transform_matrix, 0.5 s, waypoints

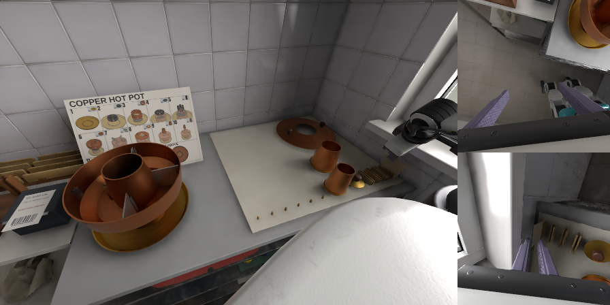R 121 -799 969, 2 -60 -80, 33 76 -56, 20. L 331 290 1129, 0 0 -100, 0 -100 0, 128. Base. Head -40 40. Camera 136 -54 1367, 59 -49 -64, -64 -77 0
right matrix: -0.944 0.330 0.024 0.121 0.251 0.760 -0.600 -0.799 -0.217 -0.560 -0.800 0.969; gripper: 0.020
left matrix: 1.000 0.000 0.000 0.331 0.000 -1.000 0.000 0.290 0.000 0.000 -1.000 1.129; gripper: 0.128
base: 0.000 0.000 0.000
head: -0.690 0.697

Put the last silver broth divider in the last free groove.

right matrix: -0.951 0.307 0.031 0.112 0.234 0.782 -0.578 -0.824 -0.202 -0.543 -0.815 0.931
